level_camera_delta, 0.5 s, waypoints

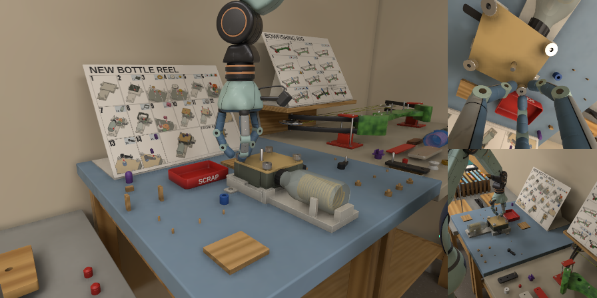R 32 165 581, 0 100 0, -78 0 -62, 22, tips 0 -19 146, 17 9 147, -16 9 146. Base. Camera 243, 0 26 97, 100 1 0

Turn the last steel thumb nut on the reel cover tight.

R500500501500508500478t500503500i493497500m507496500
